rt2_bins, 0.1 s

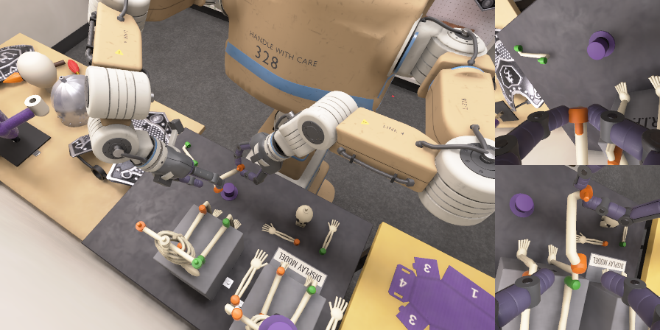R 411 -31 267, -33 39 -86, -18 87 46, 39, tips 0 -28 146, 0 28 147. L 308 -9 209, 9 -52 -85, 43 79 -44, 11, tips 0 15 145, 0 -13 146. Base. Camera 610 195 832, -43 -27 -86, -52 85 0

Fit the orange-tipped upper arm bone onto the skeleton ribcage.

0 126 131 123 127 128 127 193 128 129 128 128 128 128 128 128 128 128 128 128 255 128 128 128 128 128 128 128 128 128
